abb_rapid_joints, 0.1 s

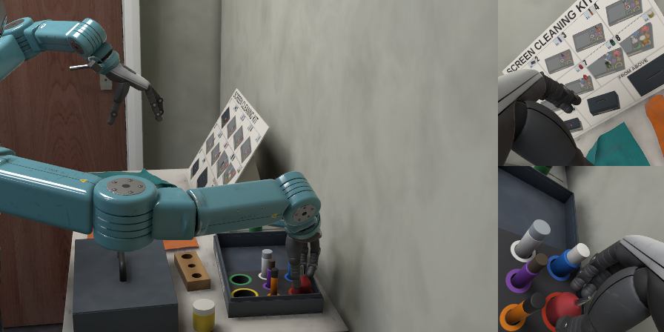R joints 95 48 -81 52 110 -61 -47, 669 -370 62, 1 -1 -100, 72 69 0, 33, tips 15 22 125, 21 70 126, 4 70 126. L joints 131 53 -95 123 78 -83 71, 504 200 231, 0 0 -100, -100 0 0, 96, tips 15 12 123, 21 -106 124, 4 -106 125. Torso joints 200. Base. Camera 113 -1360 665, 39 86 -33, 92 -40 3
T_ROB_R: MoveAbsJ [94.6,47.6,-81.3,52.3,109.8,-60.6,-47.1], vmax, fine, tool0;
T_ROB_R: g_MoveTo 32.9;
T_ROB_R: Set_thumb [15.0,22.5,124.7];
T_ROB_R: Set_index [21.4,70.2,125.8];
T_ROB_R: Set_middle [4.2,70.5,125.5];
T_ROB_L: MoveAbsJ [130.7,53.5,-94.9,123.3,78.4,-82.7,70.8], vmax, fine, tool0;
T_ROB_L: g_MoveTo 96.0;
T_ROB_L: Set_thumb [15.2,12.0,123.1];
T_ROB_L: Set_index [21.2,-105.7,124.2];
T_ROB_L: Set_middle [4.1,-106.2,125.3];
Set_torso [199.7];
Set_base [0.0,0.0,0.0];

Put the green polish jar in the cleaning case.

T_ROB_R: MoveAbsJ [95.3,47.8,-81.2,52.5,109.6,-61.2,-46.6], vmax, fine, tool0;
T_ROB_R: g_MoveTo 38.9;
T_ROB_R: Set_thumb [14.9,18.0,124.7];
T_ROB_R: Set_index [21.4,75.7,125.8];
T_ROB_R: Set_middle [4.2,75.5,125.5];
